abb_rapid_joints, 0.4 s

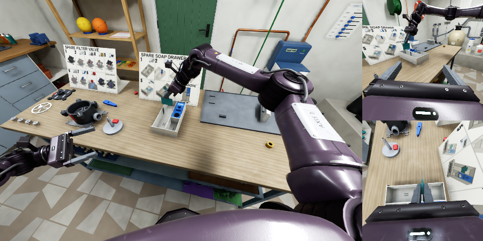R joints 94 27 -89 64 -59 18 -111, 682 -43 148, 27 56 -79, 90 -43 0, 7. L joints -27 80 9 101 -18 63 -133, 456 277 137, 27 -96 -7, -96 -26 -11, 110. Torso joints 694. Base. Camera 133 -14 544, 66 -13 -74, -20 -98 0
T_ROB_R: MoveAbsJ [94.0,26.5,-89.0,63.5,-58.6,18.0,-111.2], vmax, fine, tool0;
T_ROB_R: g_MoveTo 6.8;
T_ROB_L: MoveAbsJ [-27.3,80.2,8.7,101.4,-18.3,62.6,-133.2], vmax, fine, tool0;
T_ROB_L: g_MoveTo 110.0;
Set_torso [694.0];
Set_base [0.0,0.0,0.0];

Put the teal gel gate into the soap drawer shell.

T_ROB_R: MoveAbsJ [92.8,26.9,-89.0,64.4,-57.6,17.2,-111.3], vmax, fine, tool0;
T_ROB_R: g_MoveTo 0.0;
T_ROB_L: MoveAbsJ [-27.2,80.2,8.5,101.4,-18.2,62.7,-133.2], vmax, fine, tool0;
Set_base [0.1,0.0,0.0];
